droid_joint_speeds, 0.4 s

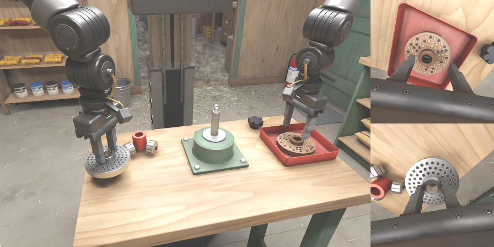R joints 87 36 -119 95 -60 -5 96, 510 -302 80, 0 0 -100, 79 -62 0, 37. L joints 87 27 -122 94 -56 -5 72, 513 239 67, 1 0 -100, -99 -11 -1, 68. Torso joints 853. Base. Camera 1029 -253 462, -82 24 -52, 27 96 1

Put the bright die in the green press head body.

[0.35, -0.17, 0.15, 0.34, -0.30, 0.21, 0.49, 1.00, 0.10, 0.00, -0.03, 0.44, -0.05, -0.16, -0.28, 0.38, -0.003, 0.000, 0.000, 0.000]
